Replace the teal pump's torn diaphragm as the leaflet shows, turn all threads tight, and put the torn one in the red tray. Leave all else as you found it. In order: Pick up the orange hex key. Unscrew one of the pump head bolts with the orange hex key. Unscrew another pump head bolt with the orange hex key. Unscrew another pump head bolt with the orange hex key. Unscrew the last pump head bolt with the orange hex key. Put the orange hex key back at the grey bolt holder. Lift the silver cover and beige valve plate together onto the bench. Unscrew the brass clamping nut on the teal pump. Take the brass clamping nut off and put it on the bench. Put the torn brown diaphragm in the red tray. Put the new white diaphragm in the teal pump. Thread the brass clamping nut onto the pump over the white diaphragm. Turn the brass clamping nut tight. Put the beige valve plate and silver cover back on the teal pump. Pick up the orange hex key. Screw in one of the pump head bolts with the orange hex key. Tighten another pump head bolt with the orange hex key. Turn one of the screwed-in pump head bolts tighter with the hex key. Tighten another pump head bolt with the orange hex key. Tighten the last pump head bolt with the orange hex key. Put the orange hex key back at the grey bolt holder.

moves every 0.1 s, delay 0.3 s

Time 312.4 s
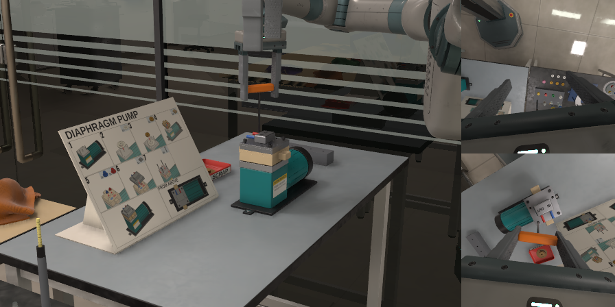C516 R519584669500600500420500440079e581534725 L513523478500600500476500403128e580467426

R501500500501429500500
R501501500500448500500
R501503500500471500500
R501504500
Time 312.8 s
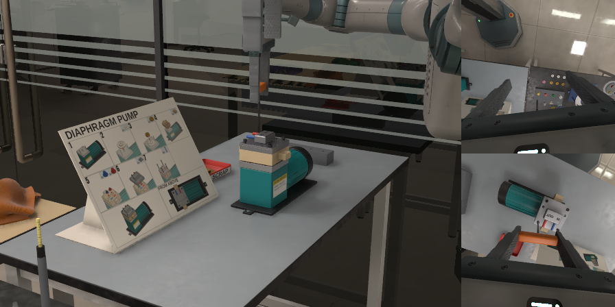C516 R519584668500600500489500401079e581533724 L513523478500600500476500403128e580467426

R501504500
R501503500500499500500
hold
hold
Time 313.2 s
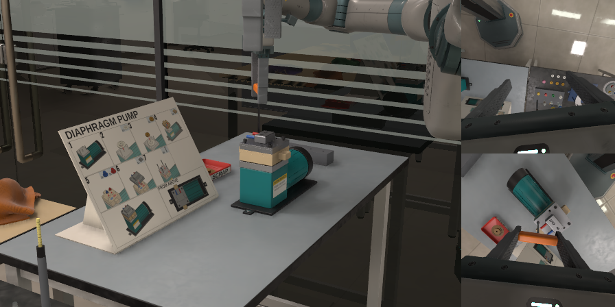C516 R519585668500600500515500401079e581534724 L513523478500600500476500403128e580467426

hold
R501500500500522501500
R501500500500545501500
R501500501500565501500
R501500501499572500500
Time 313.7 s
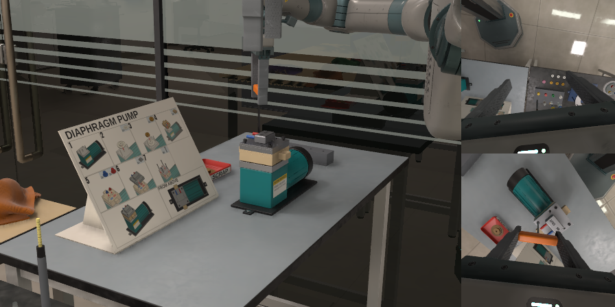C516 R519585668500600500515500401079e581534724 L513523478500600500476500403128e579467426

R501500501499574500500e501499500
R501500501499575500500 Le498499501
R502500500500575501500e500498500
R502500500500574501500
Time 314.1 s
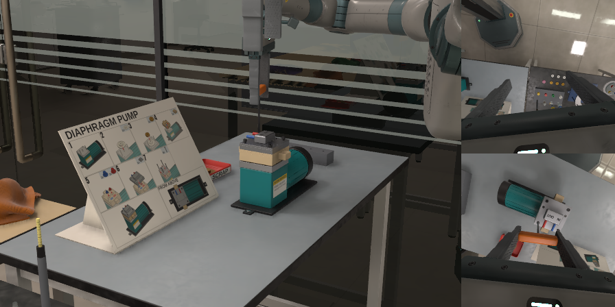C516 R519585668500600500450500413079e581535724 L513523478500600500476500403128e579467426

R502500500500574501500
R501500500499574500500
R501500500499575500500
R501500500499575500500
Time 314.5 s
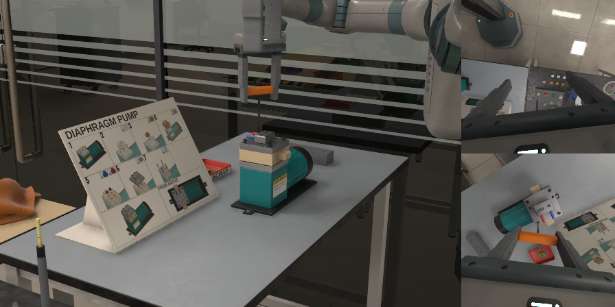C516 R519585668499600501403500477079e581534725 L513523478500600500476500403128e579467426

R501500500500575500500e498499499
R501500500500574500500
R501500500500574501500
R502500500500574501500
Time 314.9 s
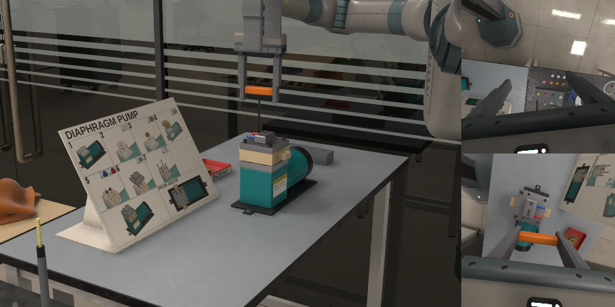C516 R519585669500600500417500556079e581535724 L513523478500600500476500403128e579467426

R501500500500575501500
R501500500499575501500e499499499
R501500500499575500500
R501500500499575500500
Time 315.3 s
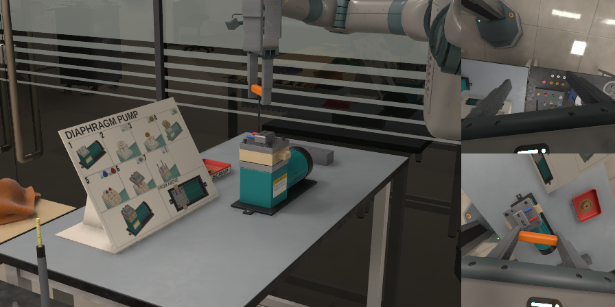C516 R519585668500600501484499599079e581535724 L513523478500600500476500403128e579467426

R501500500500575500500
R501500500500574500500
R501500500500574500500e498499499
R501500500500574501500
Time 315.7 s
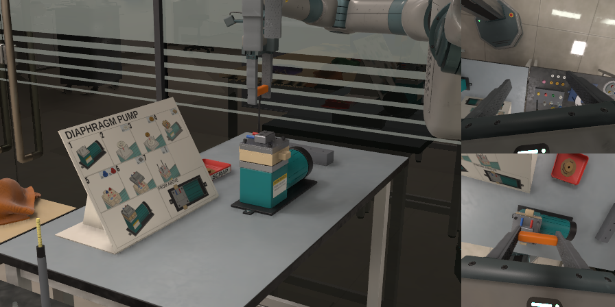C516 R519585668500600500562500579079e581535724 L513523478500600500476500403128e579467426

R501500500500575501500
R501500500500571501500
R501497500499552500500
R501494500499526500500
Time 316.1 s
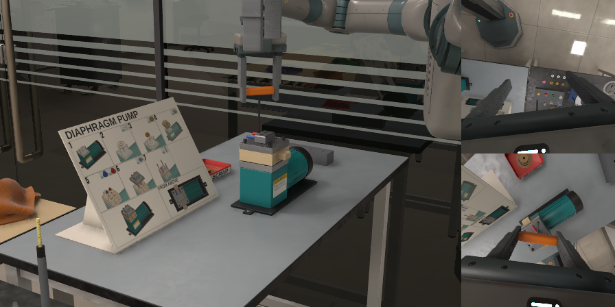C516 R519586668500600500600500509079e581534724 L513523478500600500476500403128e579467426

R501493500500489500500
R501494500500459500500
R502497500501438500500e499496500
R502499500500429500500
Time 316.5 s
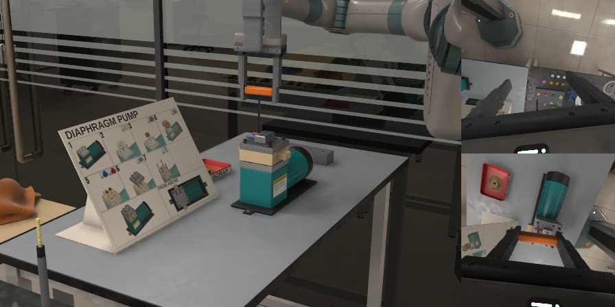C516 R519585668500600500590500457079e581534724 L512523478500600500476500403128e579467426

R501499501500427500500
R501499501500426500500
R501499501500426501500
R501499500500426501500
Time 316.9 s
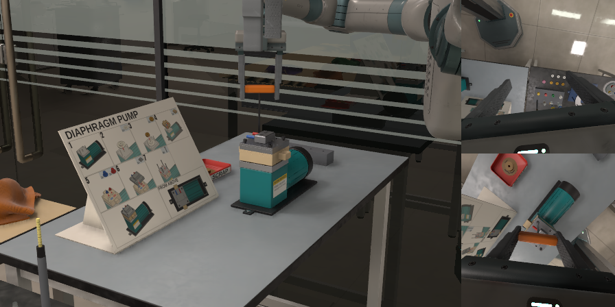C516 R519584668500600500598500520079e581534724 L513523478500600500476500403128e580467426

R501499500500426501500
R501499500501425500500e499499499
R501499500501425500500 Le498499501
R501499500501425500500e499498500
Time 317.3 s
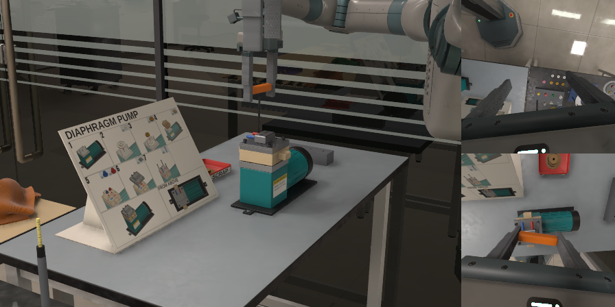C516 R519584668500600500553500585079e581534724 L513523478500600500476500403128e579467426

R502500500500426500500
R501498501500426500500
R501498501500425500500
R501499501500425500500
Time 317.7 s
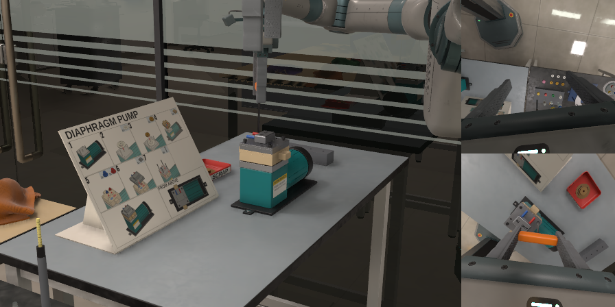C516 R519584668499600501474499596079e581534724 L513523478500600500476500403128e579467426

R501500500500425500500e499499499
R501500500501426500500
R501499500501426500500
R502500500501425500500
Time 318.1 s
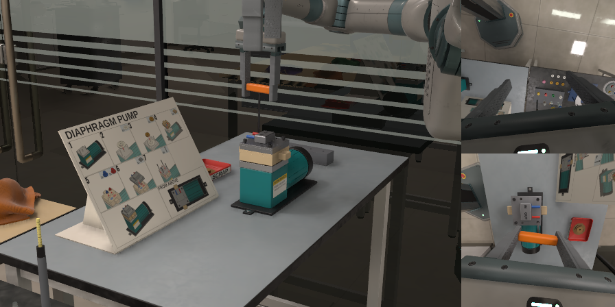C516 R519584669499600500411500546079e581535724 L513523478500600500476500403128e579467426

R501499500500425500500
R501499500500425500500
R501499500500426500500
R501499500501426500500
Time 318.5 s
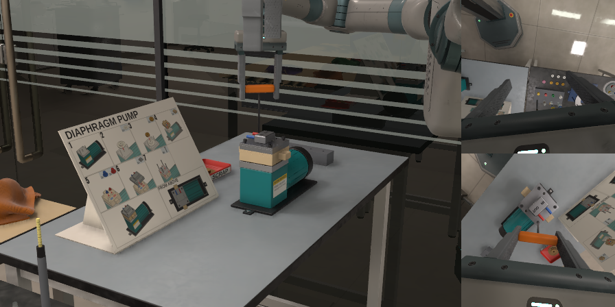C516 R519584669499600500406500467079e581534724 L513523478500600500476500403128e579466426

R501499500501425500500e497498499
R501499500501429500500
R501501500500448500500
R502502500500470500500
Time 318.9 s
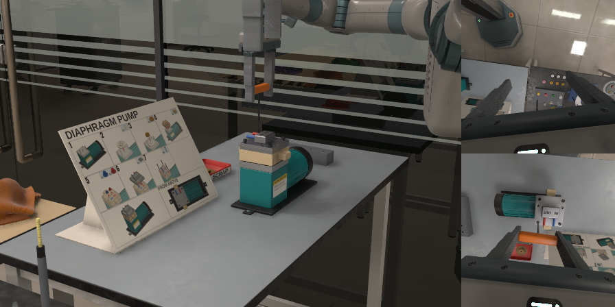C516 R519584669500600500460500408079e581535724 L513523478500600500476500403128e579466426

R502504500
R502504500
hold
R501501500
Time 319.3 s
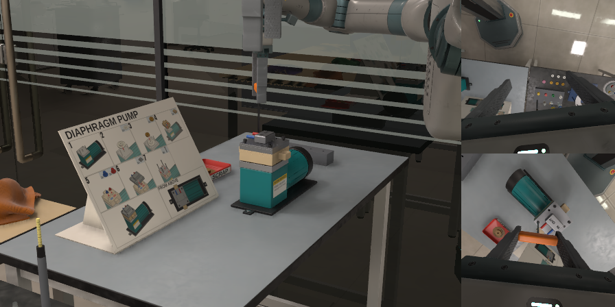C516 R519585668500600500514500401079e581535724 L513523478500600500476500403128e580467426

hold
hold
R501500500500523500500
R501500500500546500500
R501500500500565500500
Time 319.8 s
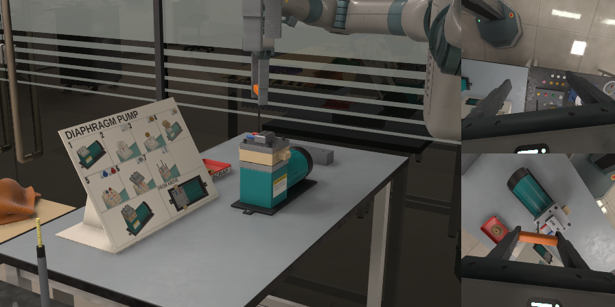C516 R519586668500600500516500401079e581535724 L513523478500600500476500403128e579467426

R501500500499572500500
R501500501499574501500e501499500
R501500500499574501500
R502500500500574501500
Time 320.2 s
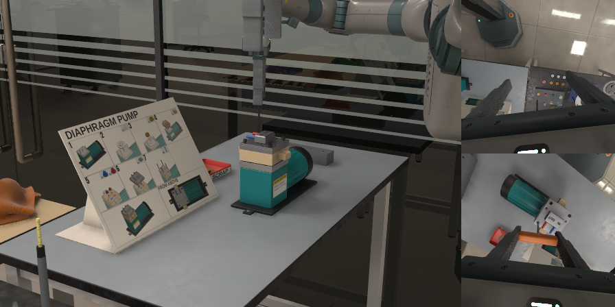C516 R519586668500600501469501405079e580536724 L513523478500600500476500403128e579467426

R501500500500574500500
R501500500499575500500
R501500500499575500500
R501500500499575501500e500499500
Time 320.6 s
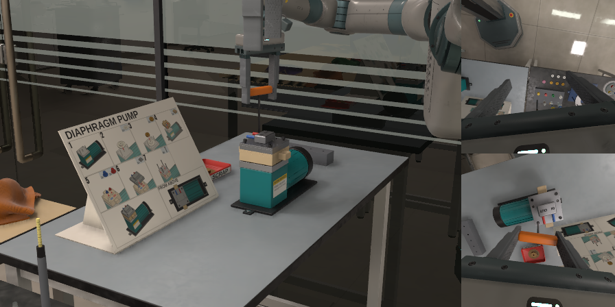C516 R519586668499600501409500457079e581535724 L513523478500600500476500403128e579467426

R501500500499575501500
R501500500499575501500
R501500500499575500500
R501500500499574500500
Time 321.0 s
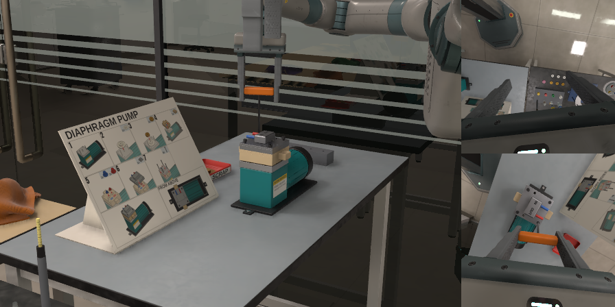C516 R519586668500600501407500538079e581535724 L513523478500600500476500403128e579467426

R501500500500574500500
R501500500500574500500e501499501
R501500500500575501500
R501500500500575501500
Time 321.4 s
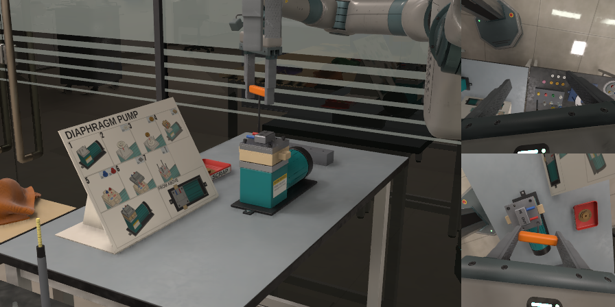C516 R519586669500600500465500594079e581536724 L513523478500600500476500403128e579467426

R501500500500575501500
R501500500500575500500
R501500500499575500500
R501500500499575500500e501499501
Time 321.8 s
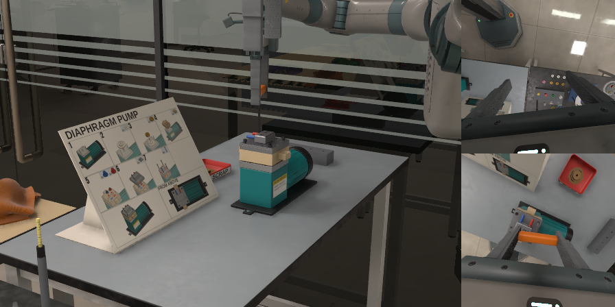C516 R519586668500600500545500590079e581536724 L513523478500600500476500403128e579467426

R501500500500574501500
R501500500500574500500
R501500500500571500500
R501497501500552500500
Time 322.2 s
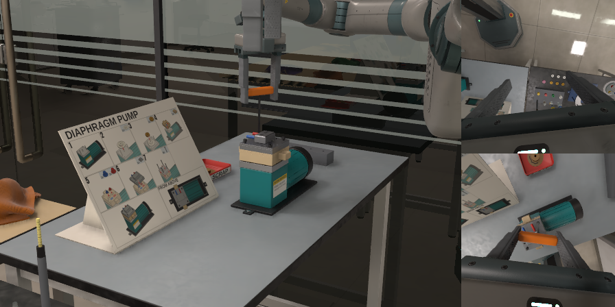C516 R519586668500600500596500528079e581536724 L513523478500600500476500403128e579467426

R501494501500526500500
R501493501500489500500
R502494500500459500500
R502496500500438501500
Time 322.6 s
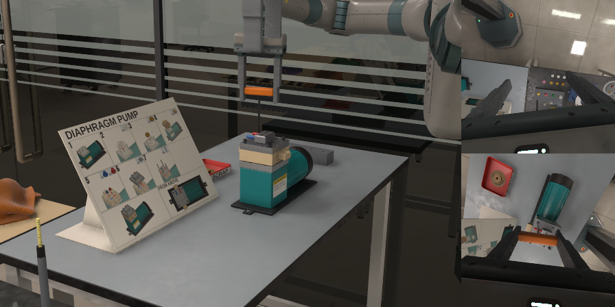C516 R519586668500600500591500459079e581536724 L512523478500600500476500403128e579467426

R502499499500429500500
R501499500500427500500e499497500
R501499500501426500500
R501499500500426501500
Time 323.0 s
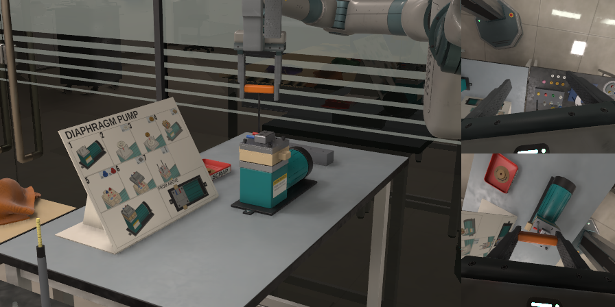C516 R519584668500600500600500499079e581536724 L513523478500600500476500403128e579467426

R501499500500425501500
R501499501500425500500
R501499501500425500500
R501499500500426500500
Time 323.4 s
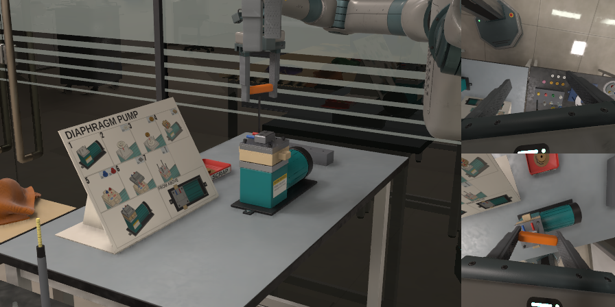C516 R519584668500600500569500572079e581535724 L512523478500600500476500403128e579467426

R501499500500426500500e499499500
R501500500500426500500
R501499500501425500500
R501499500500425500500
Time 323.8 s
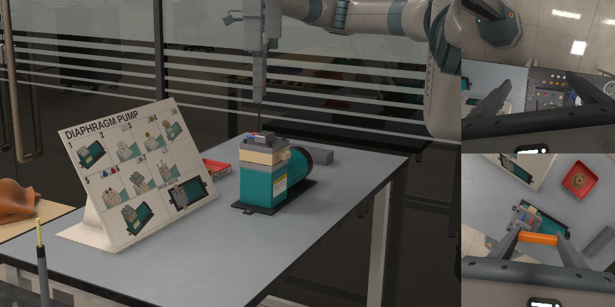C516 R519584669500600500494500600079e581535724 L513523478500600500476500403128e580467426

R501499500500425500500e500499499
R501499500500426500500
R501499500500426500500
R502500500500425500500
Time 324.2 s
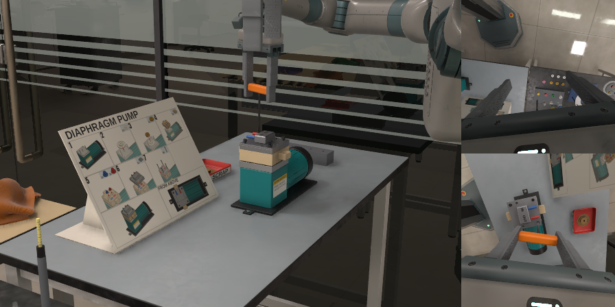C516 R519584668500600500423500564079e581536724 L513523478500600500476500403128e580467426

R502499500500425500500
R501499500500425500500
R501499500501426500500
R501499500501425500500
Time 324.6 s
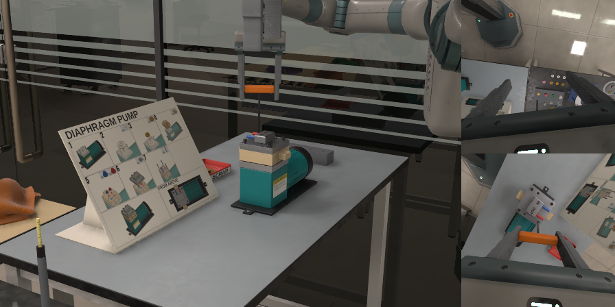C516 R519584668500600500401500487079e581535724 L513523478500600500476500403128e579466426

R501499500500425500500e500499501
R501499500500425500500
R501499501500429500500
R502501500500449500500
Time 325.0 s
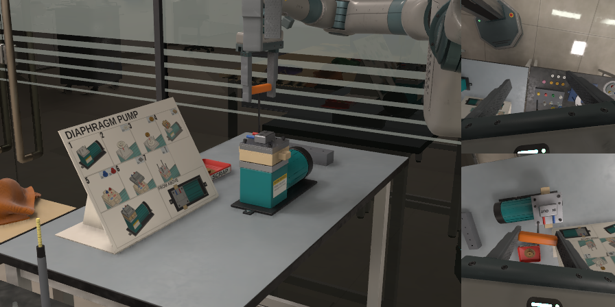C516 R519584668500600500442500418079e580536724 L513523478500600500476500403128e579466426

R502503500500471500500
R502504500
R501504500500496501500
hold
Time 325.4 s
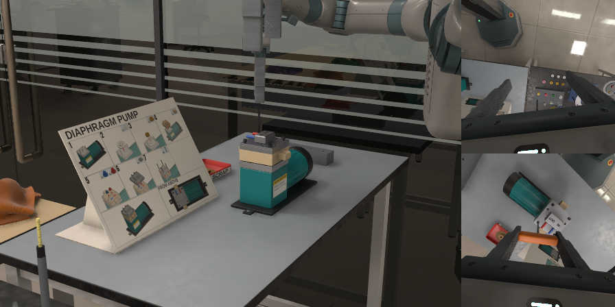C516 R519584668500600500509500400079e581536724 L513523478500600500476500403128e579467426

hold
R501500500500500500500
hold
hold
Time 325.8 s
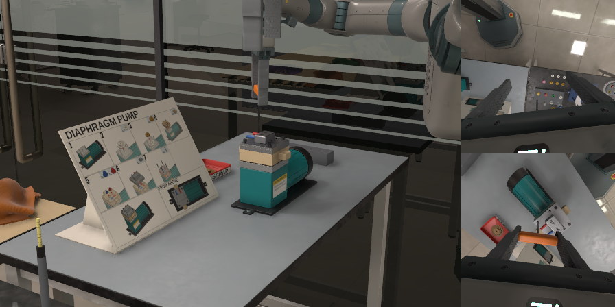C516 R519586668499600500515500401079e581536724 L513523478500600500476500403128e579467426

R501500501500522500500
R501500501500544500500
R501500501499563500500e500499500
R501500500500570500500
R502500500500572500500
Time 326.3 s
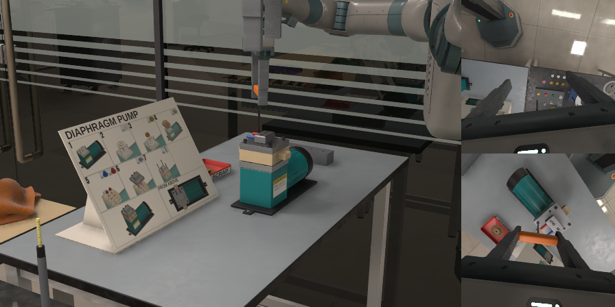C516 R519586668500600500505500400079e581536724 L513523478500600500476500403128e579467426

R502500500500572500500
R502500501499572500500
R501500501499572500500
R501500500499573500500e501499501
